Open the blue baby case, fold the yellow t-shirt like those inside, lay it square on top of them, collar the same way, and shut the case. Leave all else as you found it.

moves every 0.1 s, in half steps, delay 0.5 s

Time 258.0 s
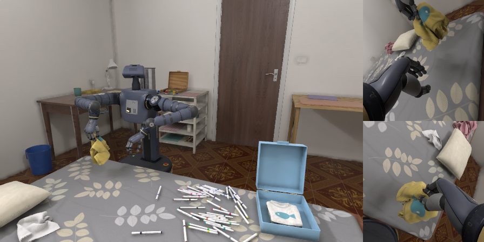C516 R357637611514593535464538414000t522552620i521565627m504551622r488552622l472555609e306587677 L419657606492600497593509536034t515477624i521429625m504428625r487428622l472426609e520598643

hold
hold
hold
hold
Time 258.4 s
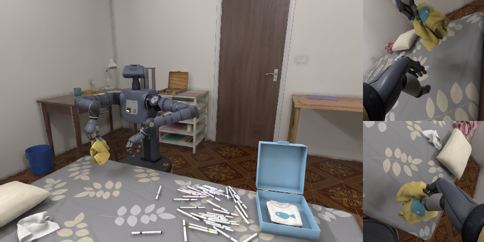C516 R357637611514593535464538414000t522552620i521565627m504551622r488552622l472555609e306587677 L419657606492600497593509536034t515477624i521429625m504428625r487428622l472426609e520598643

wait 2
R499500502 B500500501
L503500500500498500500 B500500502
R497498503 B500500503
R496498502 L504500501 B500500505
R496500502 L504500501 B500500506
R495500503500502500500 L506500500 B500500506
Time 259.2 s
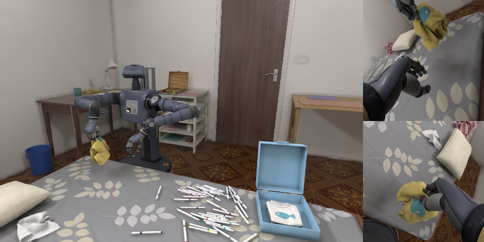C516 R357637611514593535464538414000t522552620i521565627m504551622r488552622l472555609e306587677 L419657606492600497593509536034t515477624i521429625m504428625r487428622l472426609e520598643

R492500503 L504500501500498500500 B500500507
R488498505500502500500 B500500508
R489498506500502500500 L503498500 B500500509
R486500507500504500500 L503498500 B500500509
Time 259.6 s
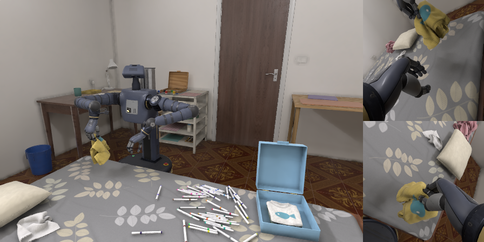C516 R358637611514593535465538414000t522552620i521565627m504551622r488552622l472555609e306587676 L422658607492600497592509538034t515477624i521429625m504428625r487428622l472426609e521597645

R485500505500504500500 L504500501 B500500511
R483500507500504500500 B500500511
R484500510 L504500501500498500500 B500500512
R481500510500504500500 B500500513
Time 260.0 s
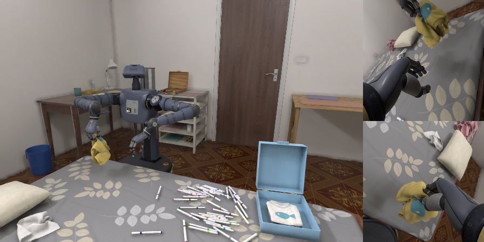C516 R359637610513593535466537414000t522552620i521565627m504551622r488552622l472555609e306587675 L426658607492600497591508541034t515477624i521429625m504428625r487428622l472426609e524596648

R479500508500506500500 L504498501 B500500514
R479498508 L504500501 B500500515
R477498511500504500500 L504500501 B500500516
R474500512500506500500 B500500517
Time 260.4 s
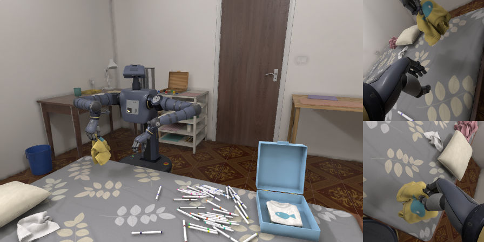C516 R359637610513593535466537414000t522552620i521565627m504551622r488552622l472555609e305588674 L430658608492600497589509544034t515477624i521429625m504428625r487428622l472426609e527596652

R472500510500506500500 L503500500 B500500517
R473500513501506498500 L503500500500498500500 B500500517
R470500513501508498500 B500500518
R470500513500508500500 L502498501 B500500519
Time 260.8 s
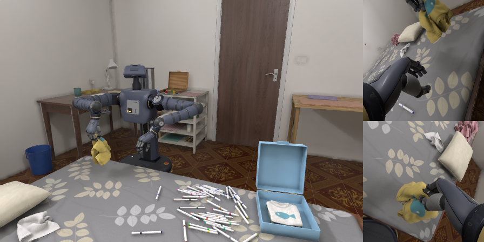C516 R360637610513593535467537413000t522552620i521565627m504551622r488552622l472555609e305588672 L436658609492600496587509548034t515477624i521429625m504428625r487428622l472426609e530595657

R470500513502506501500e480492517 L503500503 B500500520
R468500515502506501500 L504500501 B500500520
R466498515500508500500 B500500521
R464498514500508500500 B500500522
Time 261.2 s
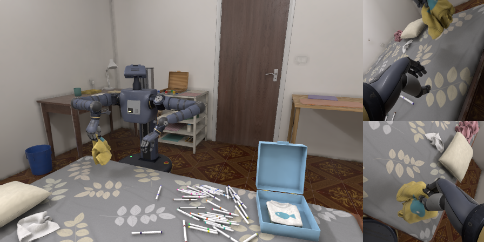C516 R360637610514593535467538413000t522552620i521565627m504551622r488552622l472555609e303589669 L444658610492600496584509554034t515477624i521429625m504428625r487428622l472426609e535595665

R464500516500508500500 L502500501500498500500 B500500522
R464500516500508500500 B500500522
R461500517500510500500 L502500501 B500500523
R460500515500510500500 L502500501 B500500524
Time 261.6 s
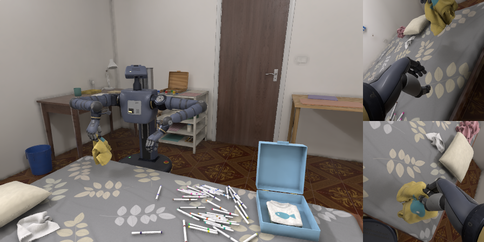C516 R361637609513593535467538413000t522552620i521565627m504551622r488552622l472555609e302588667 L451658612493600496581509558034t515477624i521429625m504428625r487428622l472426609e538595671

R461498517500508500500 B500500524
R460498518500508500500 L502500501 B500500524
R459500517500510500500 B500500524
R459500517502510501500 L502498501 B500500524
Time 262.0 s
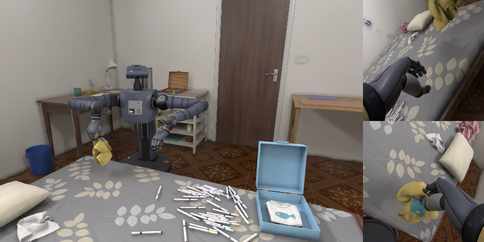C516 R362637609513593535468537413000t522552620i521565627m504551622r488552622l472555609e300588664 L460658616493600495576509565034t515477624i521429625m504428625r487428622l472426609e543594683

R457500518502510501500e468494530 B500500525
R457500518501510498500 B500500525
R457500518500508500500 L502500501 B500500525
R457500518500508500500 B500500525
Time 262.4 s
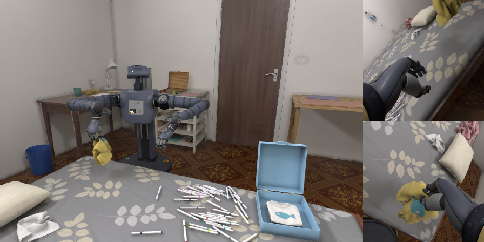C516 R362637609513593535468537413000t522552620i521565627m504551622r488552622l472555609e299589662 L468658619493600494571509570034t515477624i521429625m504428625r487428622l472426609e545594690

R457498518500510500500 B500500526
R457498518500510500500 B500500526
R457500518502510501500 B500500526
R454500519502510501500 L500500500 B500500525
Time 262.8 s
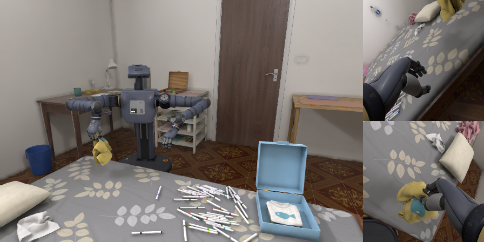C516 R362638609513593535468537413000t522552620i521565627m504551622r488552622l472555609e297588660 L478657625494600494565509575034t515477624i521429625m504428625r487428622l472426609e549593703

R454500519500510500500 B500500525
R454500519500510500500 B500500525
R457500518500510500500 L500500500 B500500526
R457500518501510498500 B500500525
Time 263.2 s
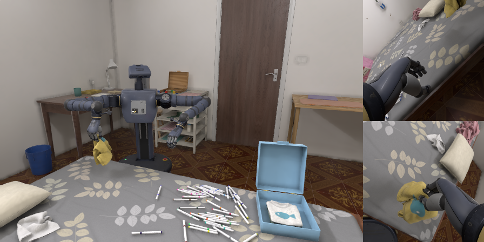C516 R362637609512593535468537413000t522552620i521565627m504551622r488552622l472555609e296589657 L486657630494600493559509580034t515477624i521429625m504428625r487428622l472426609e551593714

R457500518501510498500 B500500525
R456500520500510500500 B500500524
R456500520502510501500 L498500499 B500500525
R457498518502510501500 B500500524
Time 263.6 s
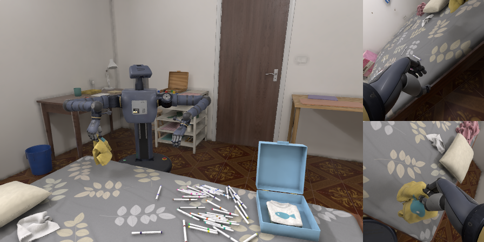C516 R362637609512593535468537413000t522552620i521565627m504551622r488552622l472555609e295590656 L494657636495600493553509584034t515477624i521429625m504428625r487428622l472426609e552593724

R459498517500508500500 B500500524
R459500517500508500500 B500500523
R459500517500510500500 L498498499 B500500523
R459500517500510500500 B500500522
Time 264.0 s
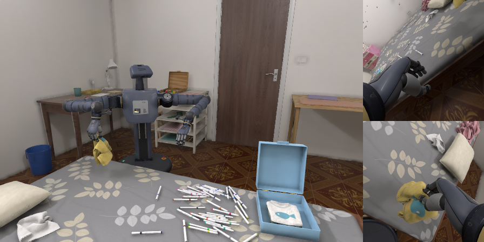C516 R362637609513593535468538413000t522552620i521565627m504551622r488552622l472555609e294590655 L500658642495600493546509588034t515477624i521429625m504428625r487428622l472426609e552593735

R460500518500508500500 L498500499 B500500522
R461498517500508500500 B500500522
R463498515500510500500 L498500499 B500500521
R463500515502510501500 L498500499 B500500520
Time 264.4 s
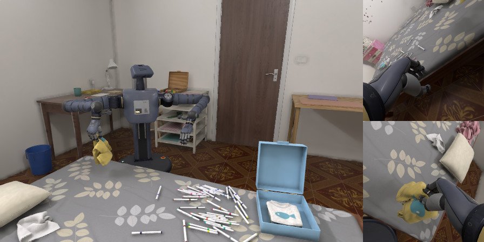C516 R362637609513593535468537413000t522552620i521565627m504551622r488552622l472555609e294591655 L507657649496600492540509591034t515477624i521429625m504428625r487428622l472426609e552594744

R463500515502508501500 L498500499 B500500520
R464500516500508500500 L498500499 B500500520
R466500515500508500500 L498500499500502500500 B500500518
R466500515500508500500 L497500497 B500500517
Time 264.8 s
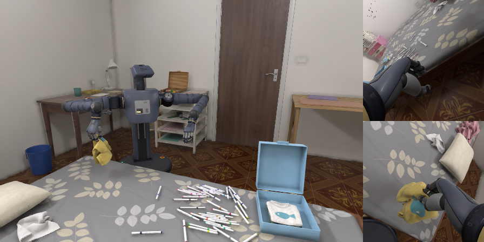C516 R362637609513593535468537413000t522552620i521565627m504551622r488552622l472555609e294591655 L512658655496600492534509594034t515477624i521429625m504428625r487428622l472426609e551594753

R467500513500506500500 L498498496 B500500517
R470500513500506500500 B500500517
R473500513500506500500 L498500499 B500500516
R473500513500506500500 B500500515
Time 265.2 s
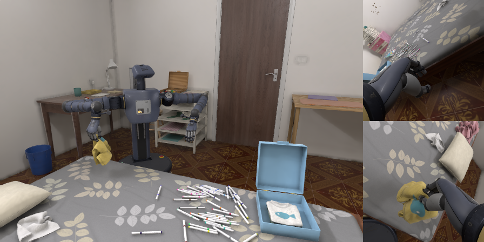C516 R361637609513593535467537413000t522552620i521565627m504551622r488552622l472555609e294591655 L515658660497600492529509595034t515477624i521429625m504428625r487428622l472426609e550594759

R471498512500506500500 L497500497 B500500514
R472498510500506500500 L498500496500502500500 B500500513
R475500510500506500500 L498500496 B500500512
R478500510502506501500 B500500511
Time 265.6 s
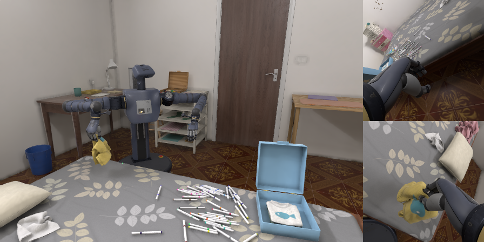C516 R361637610513593535467537413000t522552620i521565627m504551622r488552622l472555609e294591657 L519657665497600492525509597034t515477624i521429625m504428625r487428622l472426609e548595767

R479500508502506501500e490504520 L498500499 B500500511
R482500508500504500500e489506522 L497500497 B500500510
R482500508500504500500e489504522 L498500496 B500500509
R482498508500504500500e490502520 L498498496500502500500 B500500508
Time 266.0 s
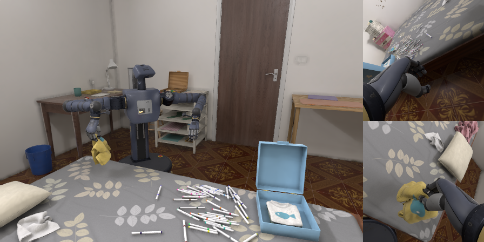C516 R360637610513593535467537413000t522552620i521565627m504551622r488552622l472555609e294591659 L521658669497600492521509597034t515477624i521429625m504428625r487428622l472426609e547595772

R483500507e491502519 B500500507
R486500507500502500500e492502515 L497500497 B500500506
R488500505500504500500e494502513 L498500496 B500500505
R489500504e494502510 L498500496 B500500504
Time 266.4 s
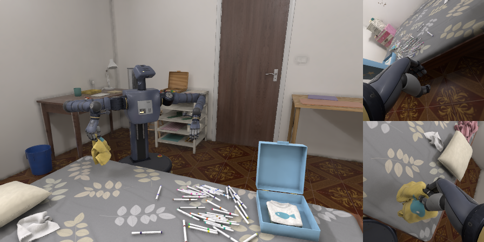C516 R359637610513593535466537414000t522552620i521565627m504551622r488552622l472555609e294592659 L523658671498600492519509598034t515477624i521429625m504428625r487428622l472426609e546597775

R490500505e496502510 L498500496500502500500 B500500503
R493500505500502500500e498500509
R495500503e498500506 L497500497 B500500501
R496500502e499500504
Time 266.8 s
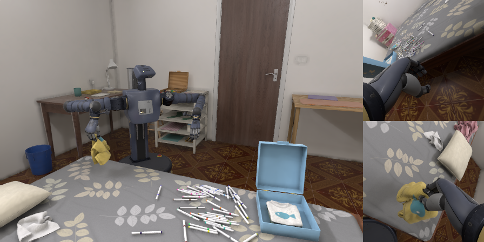C516 R358637610513593535466537414000t522552620i521565627m504551622r488552622l472555609e294592660 L523657673498600492518509598034t515477624i521429625m504428625r487428622l472426609e545597777

R496500502e499500504 L500500497
Re500500503 L500500497
hold
hold
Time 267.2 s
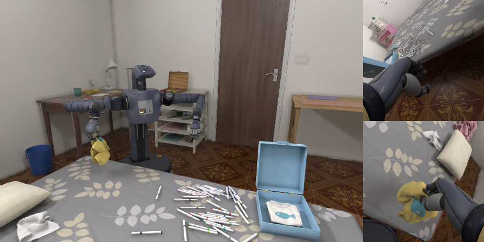C516 R358637611514593534465537414000t522552620i521565627m504551622r488552622l472555609e293593662 L523657673498600492518509598034t515477624i521429625m504428625r487428622l472426609e545598777

hold
hold
hold
hold
